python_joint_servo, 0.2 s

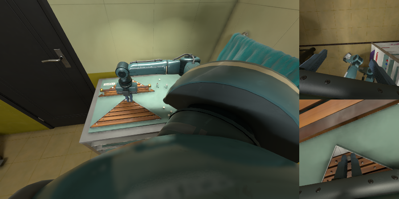R joints 57 60 -68 104 73 -87 -89, 435 -304 36, 0 0 -100, -77 -64 0, 11. L joints 98 97 -78 121 -81 107 -123, 302 435 238, 1 0 -100, 52 -85 0, 110. Torso joints 264. Base. Head -51 48. Camera 79 -61 502, 42 -52 -75, -78 -63 0
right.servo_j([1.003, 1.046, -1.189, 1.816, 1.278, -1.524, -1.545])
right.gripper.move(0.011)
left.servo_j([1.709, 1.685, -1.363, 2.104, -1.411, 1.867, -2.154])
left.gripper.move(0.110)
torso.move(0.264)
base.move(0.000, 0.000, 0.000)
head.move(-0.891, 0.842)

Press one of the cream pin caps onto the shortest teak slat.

right.servo_j([1.004, 1.047, -1.186, 1.818, 1.279, -1.527, -1.545])
right.gripper.move(0.021)
left.servo_j([1.708, 1.687, -1.365, 2.105, -1.412, 1.864, -2.155])
